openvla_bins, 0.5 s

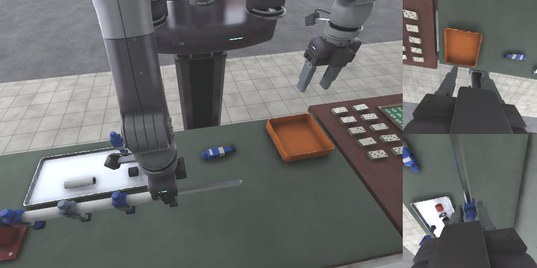R -76 135 471, 1 63 78, 16 77 -62, 35. L 301 -133 530, 2 63 78, -99 14 -9, 56. Base. Camera 1390, -2 -63 -78

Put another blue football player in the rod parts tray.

128 128 128 128 129 127 49 128 128 128 128 128 128 152 128 128 128
